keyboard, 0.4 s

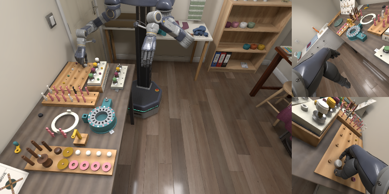R -495 749 1091, 0 100 1, -11 1 -99, 25, tips 15 19 124, 15 75 125, 7 43 74, -10 40 66, -21 39 59. L 6 532 831, 0 100 0, 27 0 96, 96, tips 15 12 123, 21 -106 124, 4 -106 125, -13 -107 122, -28 -104 102. Base. Camera 1629, 1 72 69, 100 -1 0

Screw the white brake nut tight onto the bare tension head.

R> f1 x6 thumb 0 5 0 index 0 -5 0
